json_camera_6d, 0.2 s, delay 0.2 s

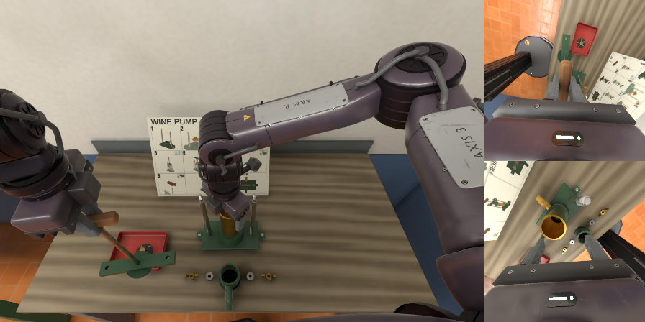R -38 141 613, 0 64 77, 71 54 -45, 80. L -248 102 390, 0 64 77, -17 -76 63, 19. Base. Head -10 50. Camera 777, 0 -64 -77
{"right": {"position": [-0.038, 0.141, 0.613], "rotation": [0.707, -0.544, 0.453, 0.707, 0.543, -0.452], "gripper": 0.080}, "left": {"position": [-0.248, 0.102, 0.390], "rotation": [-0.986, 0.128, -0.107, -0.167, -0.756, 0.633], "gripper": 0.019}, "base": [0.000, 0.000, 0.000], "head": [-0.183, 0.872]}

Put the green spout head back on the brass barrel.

{"right": {"position": [-0.036, 0.211, 0.560], "rotation": [0.705, -0.544, 0.455, 0.709, 0.539, -0.455], "gripper": 0.080}, "left": {"position": [-0.248, 0.101, 0.387], "rotation": [-0.986, 0.129, -0.107, -0.167, -0.757, 0.632], "gripper": 0.000}, "base": [0.000, 0.000, 0.000], "head": [-0.182, 0.872]}
